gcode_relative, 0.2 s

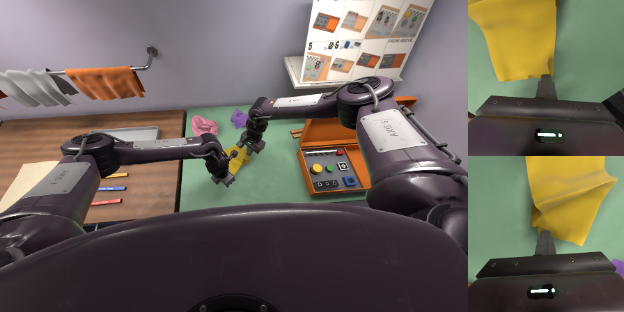R 495 -122 14, -8 9 -99, 75 66 0, 0. L 366 12 13, 6 -7 -100, -77 -64 0, 0. Base. Head -6 62. Camera 119 -7 709, 47 -5 -88, -10 -99 0

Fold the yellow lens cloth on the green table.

T1 G91 G1 X0.8 Y-1.0 Z7.2 A0.0 B0.0 C0.0 S3.2
T2 G91 G1 X-0.3 Y1.0 Z6.3 A0.0 B0.0 C0.0 S2.9
